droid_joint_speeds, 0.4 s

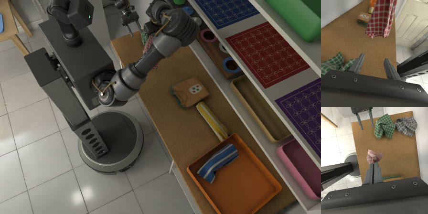R joints 133 11 -118 115 -36 20 116, 452 7 1194, 8 33 -94, 99 -9 5, 2. L joints 79 60 -106 102 -27 35 47, 471 231 990, -4 -85 -53, -100 5 0, 56. Torso joints 821. Base. Camera -63 -752 2175, 27 35 -90, 82 -57 2

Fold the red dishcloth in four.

[0.00, 0.00, 0.00, 0.00, 0.00, 0.00, 0.00, 1.00, -0.07, -0.08, 0.04, 0.09, 0.05, -0.09, 0.06, 0.53, 0.000, 0.000, 0.000, 0.000]
